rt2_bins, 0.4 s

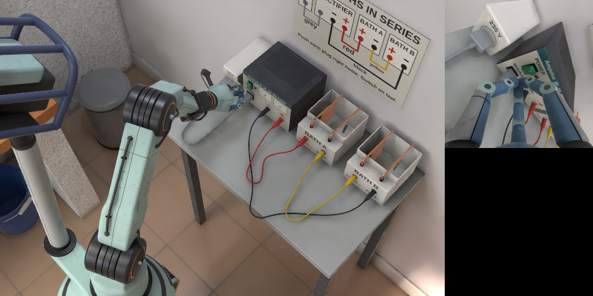R 605 201 944, 82 -1 -57, 28 -87 41, 0, tips 0 -8 145, 6 3 145, -6 3 145. Base. Camera -132 -551 2391, 33 39 -86, 71 -70 -4

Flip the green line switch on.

0 131 129 128 128 128 128 248 128 128 128 128 128 128 128 128 128 128 128 128
